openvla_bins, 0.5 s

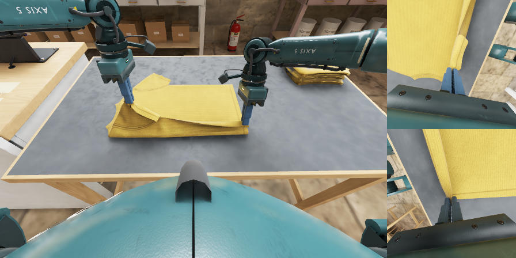R 171 -28 521, -1 86 51, 0 -51 86, 4. L -189 -91 463, 1 74 67, 1 67 -74, 3. Base. Head 0 52. Camera 1280, 0 -62 -79

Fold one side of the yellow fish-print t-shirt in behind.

128 127 139 102 128 128 0 128 125 168 113 127 128 11 128 128 128 128 128
